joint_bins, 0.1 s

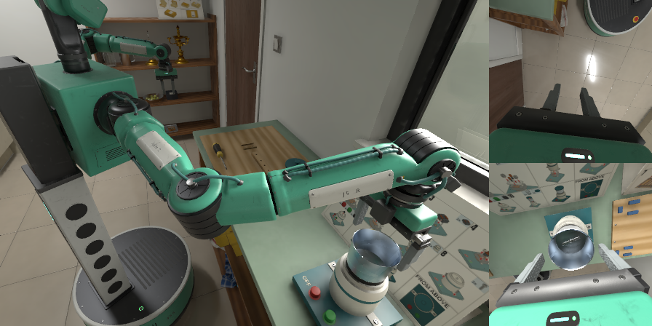R joints 91 105 -74 63 81 -106 -15, 235 -904 232, -1 -1 -100, -47 -88 1, 110. L joints 115 56 -113 109 102 -84 -69, 547 301 190, 0 1 -100, -88 48 0, 40. Torso joints 602. Base. Camera -205 -896 647, 63 53 -57, 65 -76 3

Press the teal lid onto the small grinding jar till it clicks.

128 126 133 132 127 122 134 241 128 128 128 128 128 128 128 93 128 128 128 128
